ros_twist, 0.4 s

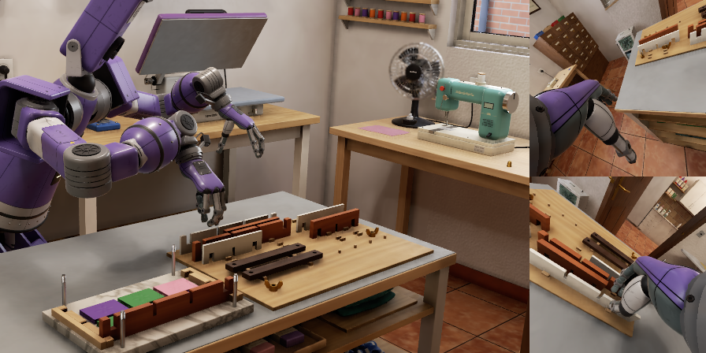R 505 -187 79, 0 -1 -100, 81 -58 1, 16, tips 15 31 124, 24 62 125, 6 62 125, -10 40 66. L 455 302 122, 0 0 -100, -100 0 0, 96, tips 15 12 123, 21 -106 124, 4 -106 125, -13 -107 122. Base. Camera 953 -1802 654, -19 94 -27, 98 21 4

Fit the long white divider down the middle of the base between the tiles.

right_twist: {linear: {x: 0.002, y: -0.001, z: -0.012}, angular: {x: 0.00, y: 0.00, z: 0.00}}
right_gripper: {position: 0.016}
right_thumb: {thumb_x: 0.000, thumb_y: 0.000, thumb_z: 0.000}
right_index: {index_x: 0.000, index_y: 0.000, index_z: 0.000}
right_middle: {middle_x: 0.000, middle_y: 0.000, middle_z: 0.000}
right_ring: {ring_x: 0.000, ring_y: 0.000, ring_z: 0.000}
left_twist: {linear: {x: 0.000, y: 0.000, z: 0.000}, angular: {x: 0.00, y: 0.00, z: 0.00}}
left_gripper: {position: 0.096}
left_thumb: {thumb_x: 0.000, thumb_y: 0.000, thumb_z: 0.000}
left_index: {index_x: 0.000, index_y: 0.000, index_z: 0.000}
left_middle: {middle_x: 0.000, middle_y: 0.000, middle_z: 0.000}
left_ring: {ring_x: 0.000, ring_y: 0.000, ring_z: 0.000}
cmd_vel: {linear: {x: 0.000, y: 0.000}, angular: {z: 0.000}}
